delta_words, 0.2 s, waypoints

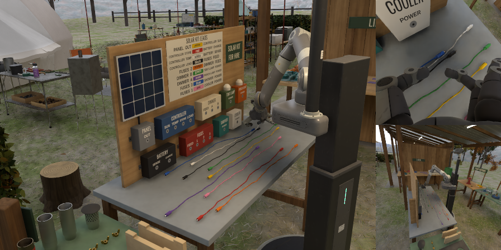R 409 783 2179, -4 79 61, 97 -13 22, 33, tips 0 -32 156, 30 122 159, 0 24 160, -30 122 159. Base. Camera 851, -1 33 94, 100 4 0

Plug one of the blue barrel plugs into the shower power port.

R left 3 up 2 away 8 tipnear 3 cw 9 close 5t500503502i500503498m500496500r500503498 B500500500
